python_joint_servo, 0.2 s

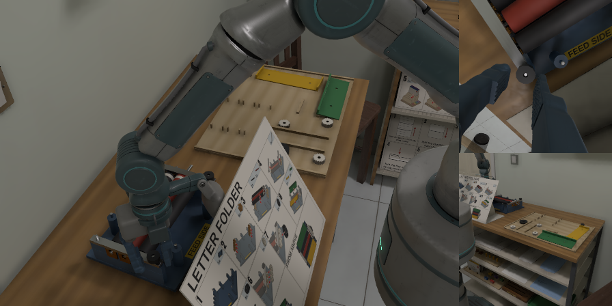R joints -27 46 93 -2 42 -102, 560 267 94, -1 -3 -100, -76 -65 2, 37. Torso joints 245. Base. Camera 228 717 816, 29 -70 -65, -93 -36 -3
arm.servo_j([-0.474, 0.809, 1.624, -0.028, 0.725, -1.779])
arm.gripper.move(0.037)
torso.move(0.245)
base.move(0.000, 0.000, 0.000)

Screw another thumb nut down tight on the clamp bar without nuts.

arm.servo_j([-0.470, 0.883, 1.477, -0.061, 0.927, -1.764])
